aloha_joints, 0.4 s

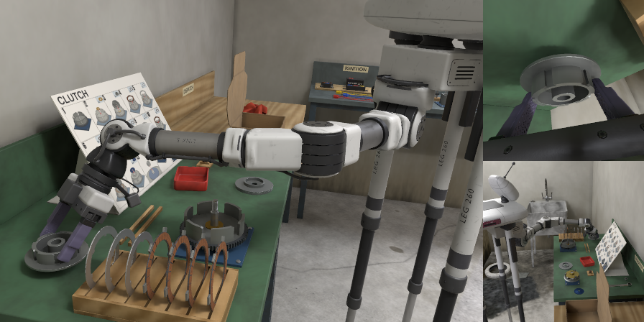R joints -31 92 95 69 120 67 114, 1004 8 11, 58 21 -79, -35 94 -1, 80. Torso joints 601. Base. Camera 954 712 424, -38 -86 -35, -92 38 6
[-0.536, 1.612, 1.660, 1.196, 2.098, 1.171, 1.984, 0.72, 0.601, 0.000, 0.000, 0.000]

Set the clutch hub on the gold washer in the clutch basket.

[-0.723, 1.717, 1.544, 1.567, 2.009, 1.255, 2.029, 0.63, 0.601, 0.000, 0.000, 0.000]
